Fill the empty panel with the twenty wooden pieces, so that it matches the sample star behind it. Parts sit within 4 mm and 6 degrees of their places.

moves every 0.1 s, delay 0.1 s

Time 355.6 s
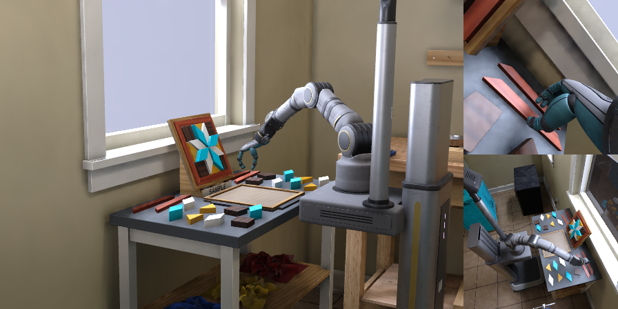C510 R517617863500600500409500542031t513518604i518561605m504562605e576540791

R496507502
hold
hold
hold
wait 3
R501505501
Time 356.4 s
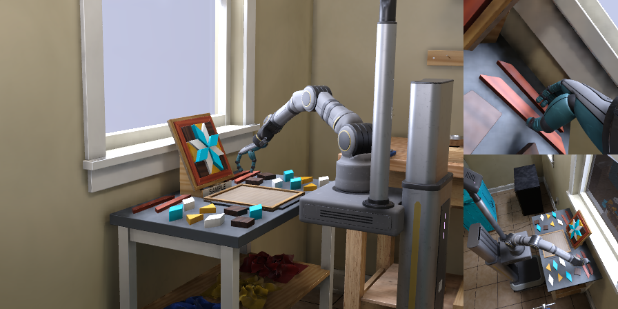C510 R516619864500600500409499542032t513517604i518562605m503562605e575542791

R501511501500499499500
R501515501
R500514500
R500508500
hold
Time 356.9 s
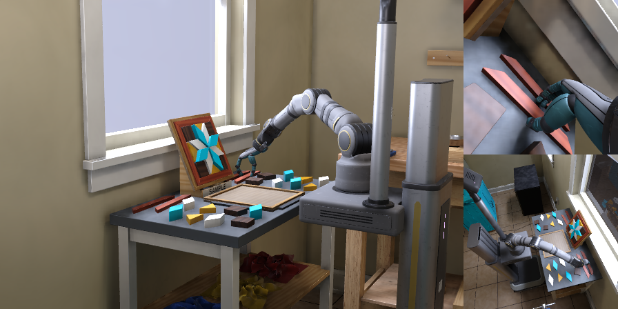C510 R517624864500600500409500541032t513517604i518562605m504562605e575545793

hold
Rm500500501
hold
Rt500502500i500498500m500498500
Rt500505500i500496500m500495500
Ri500496500m500495500
Rt500504500i500496500m500495500
Rt500504500i500496500m500495500
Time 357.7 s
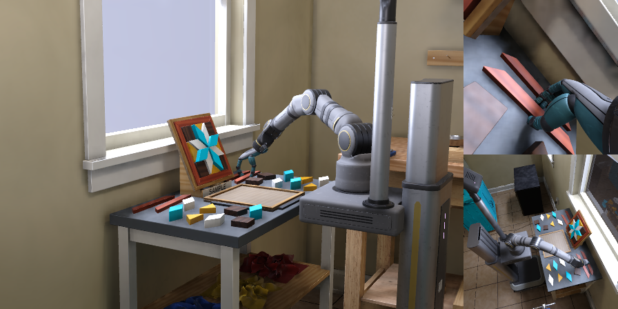C510 R517625864500600500409500541024t513521604i518558605m504557605e575545793

Ri500496500m500495500
Rt500499500i500496500m500500499
Rt500501500i500499500m500499499
Rt500505499i500499499m500498499
hold
R500498499
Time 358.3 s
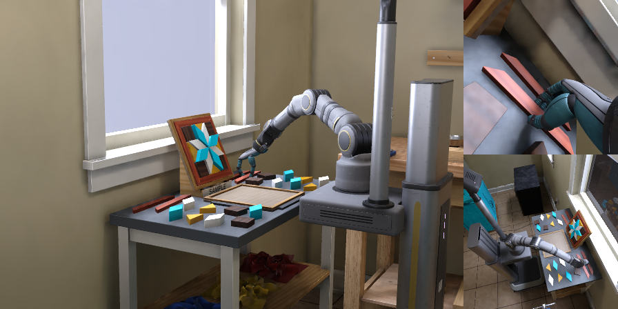C510 R517625864500600500409500541020t513522605i518555605m503555605e575545793

R501488496500497501500i500498500
R503478491500493501500
R506477482500487501500
R508484474500482500500
R509492469499479500500
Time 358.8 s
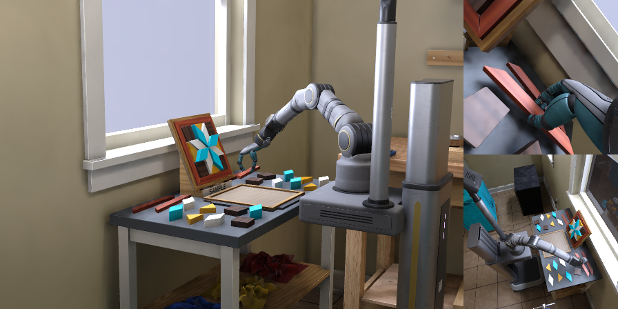C510 R519617857499600501403499525020t513522604i518555605m503555605e579538791

R509497469499478499500
R510500469499478499500
R510500469500478500500
R510500468499478500500
R509499468499478500500
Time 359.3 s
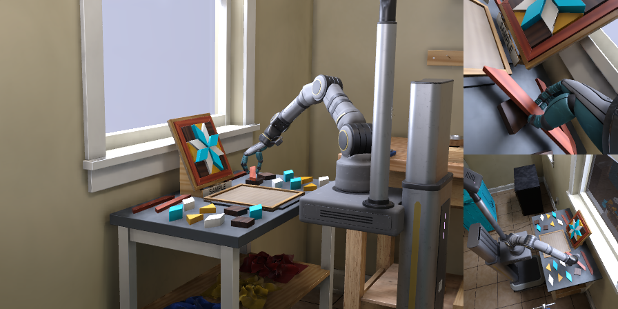C510 R523617842500600500400500490020t513522604i518555605m503555605e584533789

R509499468499478500500
R509500469500478500500
R509500469500478500500
R510500469500478499500
R509499468499478499500
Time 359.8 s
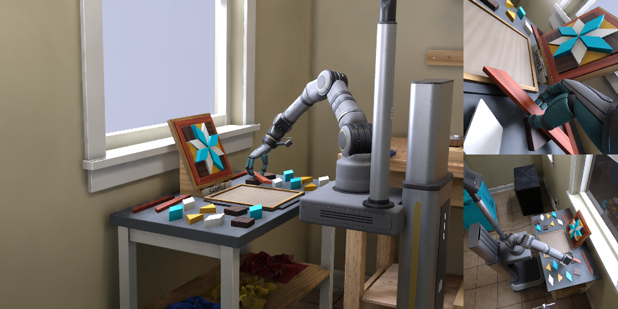C510 R527617829499600501408500460020t513522604i518555605m503555605e587529787

R509500469499478499500
R509500469499478500500
R509500469499478500500
R510499469500478500500e497493492
R509500469500478500500
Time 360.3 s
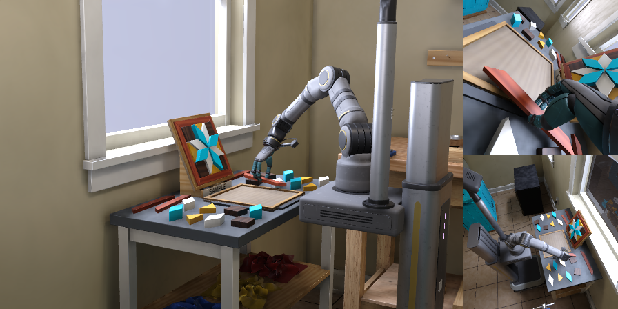C510 R532617815500600500428500430020t513522604i518555605m503555605e588525785

R508500471500479500500
R507502474499482499500
R506504479499486499500
R504506485500490500500
R502504492500494500500
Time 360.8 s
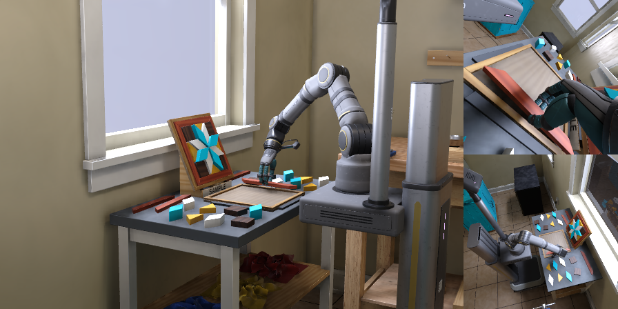C510 R535619803500600500450500413020t513522604i518555605m503555605e587523782

R501502497
hold
hold
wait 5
R501500501500499500500
R502500501500498500500
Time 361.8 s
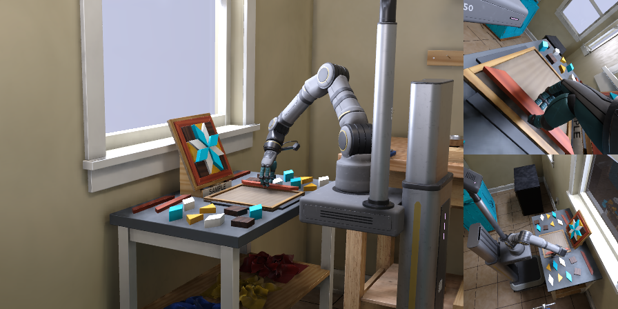C510 R536619803500600500452500412020t513522604i518555605m503555605e587524782

R502502501
R501504500
R499507499505500498500
R499508498509500495500
R500505501509500495500
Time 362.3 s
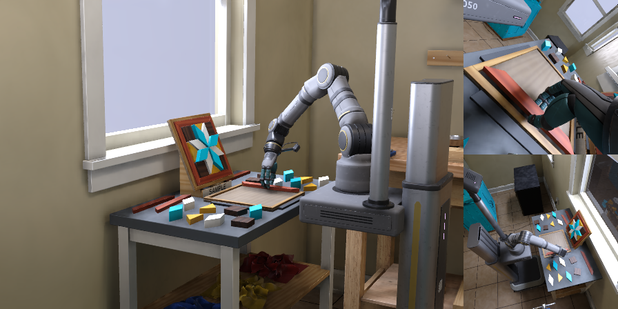C510 R536622803504600507453507412020t513522604i518555605m503555605e586523782

R502502504
hold
hold
hold
R500500501t500503499m500499500
R500501501t500501500i500499500
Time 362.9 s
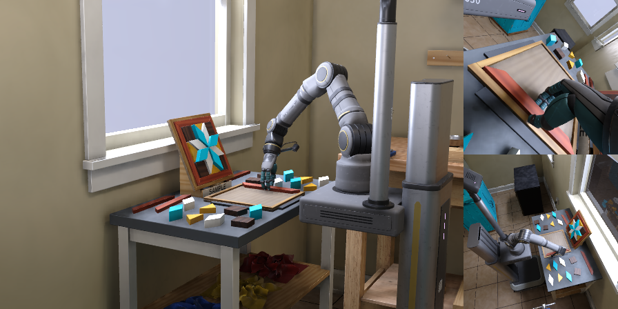C510 R537622804505599509453510412020t513522604i518555605m503555605e585523781

Rt500499500i500501500m500501500
Rt500498500i500501500
Rt500498500i500502500m500502500
R500498500499500501500t500497500i500503500m500503500
R498486498495501503500t500494500i500505500m500506500
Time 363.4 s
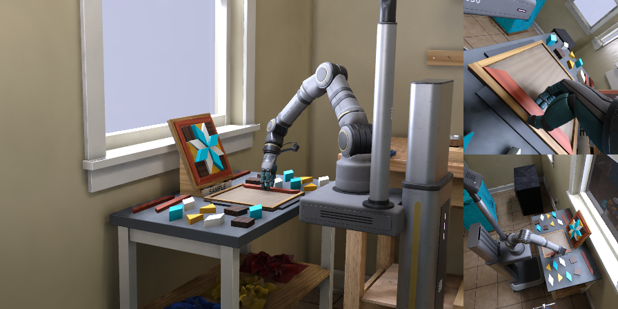C510 R537622804505600509453510412025t513520604i518558606m503558606e585523781

R494474494491504505500t500496500
R482475481492510505500
R470484468496517503500
R462494458499521501500
R460498456500523500500
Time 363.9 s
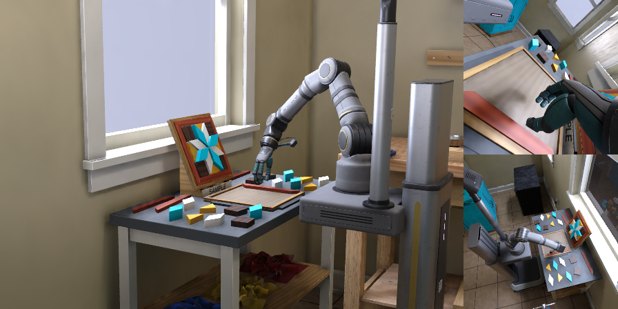C510 R527614794500600500437500422033t513516604i518562606m503562606e586518775

R460499456499523500500
R460500456500523500500
R460500456500523501500
R460500456500523501500
R460499456500523501500
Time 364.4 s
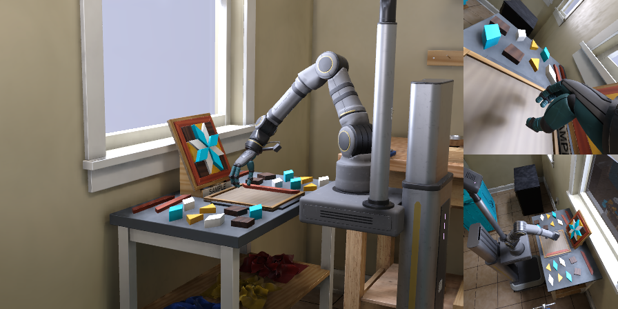C510 R509614773500600500414500450033t513516604i518562606m503563606e582514766

R460499456500523500500
R459499455500523500500
R459500457500523501500
R457500464500522501500
R455500473500523501500
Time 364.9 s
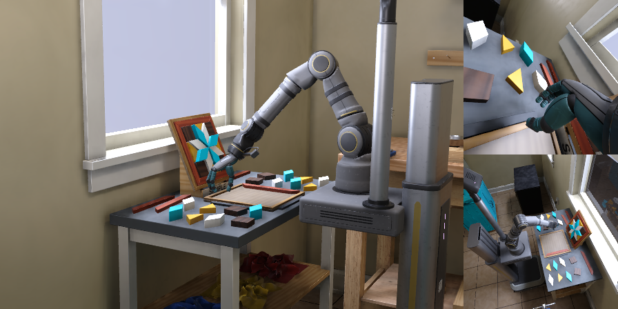C510 R491614754501600499401500484033t513516604i518562606m503563606e572513755

R452499486500523501500
R449498498501523501500
R446498510501523501500
R445498516501522501500
R447500519502521501500
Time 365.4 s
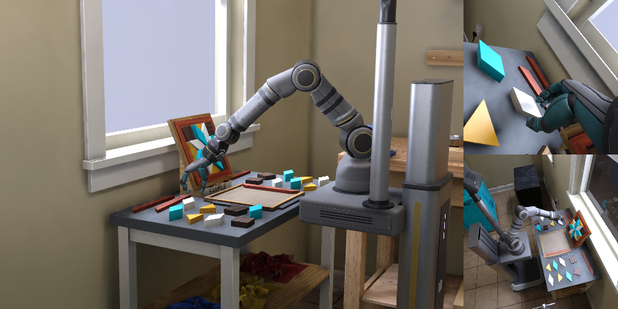C510 R468614752501600498402501520033t513516604i518562606m503563606e556523732

R453504518502519501500
R466511513502514501500
R480516508501508501500
R492513505
hold
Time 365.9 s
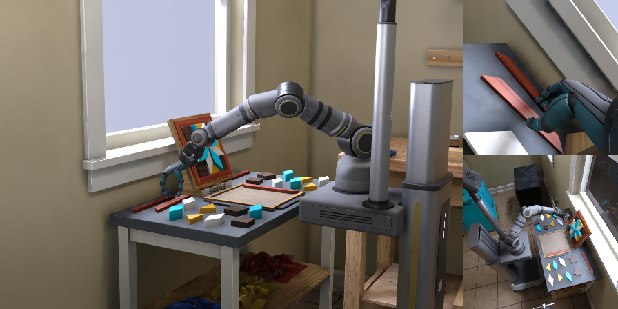C510 R453619757500600500408500539033t513516604i518562606m503563606e545539725

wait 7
R500499501
hold
hold
R501499501
hold
hold
R501505501
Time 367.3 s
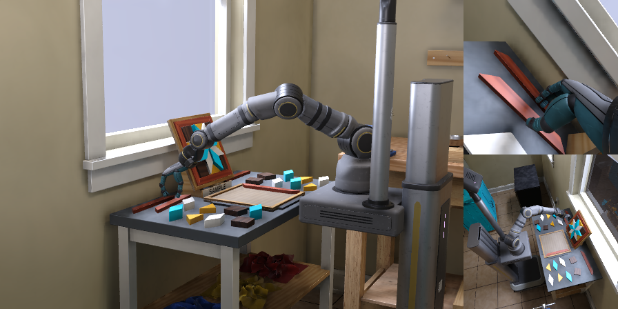C510 R453619758500600500408500539033t513516604i518562606m503563606e545539725

R501511501
R501515501
R501514501
hold
R500503500
